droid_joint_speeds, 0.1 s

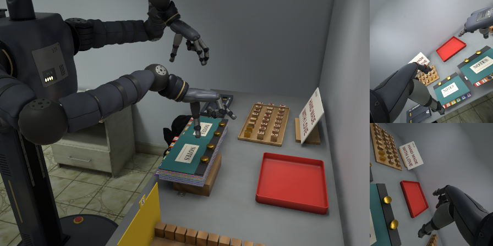R joints 81 24 -84 95 34 -57 39, 653 7 1002, 44 -7 -90, 72 63 30, 72, tips 15 -12 123, 16 105 124, 6 43 75, -10 40 66, -21 39 60. L joints 77 60 -49 123 68 -98 53, 488 252 1111, 0 0 -100, -100 0 0, 96, tips 15 12 123, 24 -105 124, 6 -106 125, -10 -40 66, -22 -39 60. Torso joints 684. Base. Camera 846 -816 1433, -29 84 -45, 95 32 -2

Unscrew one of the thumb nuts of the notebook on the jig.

[0.08, -0.08, 0.02, -0.13, 0.53, -0.53, 0.66, 0.25, 0.000, 0.000, 0.000, 0.000, 0.000, 0.000, 0.000, 0.000, 0.000, 0.000, 0.000, 0.000, 0.000, 0.000, 0.000, 0.00, 0.00, 0.00, -0.01, 0.00, 0.00, -0.01, 0.00, 0.000, 0.000, 0.000, 0.000, 0.000, 0.000, 0.000, 0.000, 0.000, 0.000, 0.000, 0.000, 0.000, 0.000, 0.000, -0.003, 0.000, 0.000, 0.00]
